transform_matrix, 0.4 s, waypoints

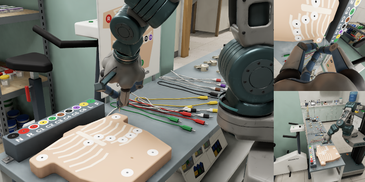R 538 109 142, 44 -31 -84, 67 -51 54, 125, tips 0 -25 162, 10 0 154, 0 119 142, -10 0 154. Base. Camera 35 651 459, 58 -72 -39, -78 -63 0
matrix: 0.601 0.666 0.442 0.538 0.799 -0.514 -0.313 0.109 0.019 0.542 -0.840 0.142; gripper: 0.125; thumb: 0.000 -0.025 0.162; index: 0.010 0.000 0.154; middle: 0.000 0.119 0.142; ring: -0.010 0.000 0.154
base: 0.000 0.000 0.000

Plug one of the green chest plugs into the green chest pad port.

matrix: 0.434 0.711 0.553 0.527 0.901 -0.354 -0.253 0.139 0.016 0.608 -0.794 0.143; gripper: 0.124; thumb: 0.000 -0.024 0.161; index: 0.000 0.000 0.148; ring: 0.000 0.000 0.148
